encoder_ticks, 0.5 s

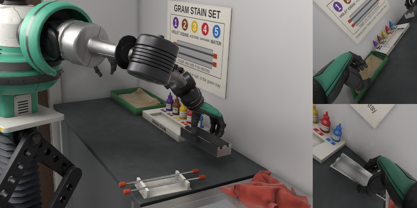R joints 8 90 -31 120 38 -46 70, 430 -387 923, 3 0 -100, 97 -25 3, 50, tips 15 13 124, 21 78 125, 4 78 125, -12 78 121, -27 74 109. L joints 23 39 -8 105 68 -71 -27, 517 211 1016, 16 -18 -97, -67 70 -24, 34, tips 15 -23 124, 21 -72 125, 4 -72 125, -13 -72 122, -27 -74 109. Torso joints 334. Base. Camera -574 -1107 1422, 70 65 -31, 69 -73 1
2137,3076,1695,3413,2477,1527,2839,50,15,13,124,21,78,125,4,78,125,-12,78,121,-27,74,109,2310,2490,1957,3246,2823,1241,1746,34,15,-23,124,21,-72,125,4,-72,125,-13,-72,122,-27,-74,109,334,0,0,2048

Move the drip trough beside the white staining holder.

2264,2831,1665,3413,2397,1292,2778,35,16,34,120,21,67,123,4,71,123,-12,76,121,-27,74,109,2309,2490,1957,3246,2824,1242,1745,34,15,-23,124,21,-72,125,4,-72,125,-13,-72,122,-27,-74,109,334,0,0,2048
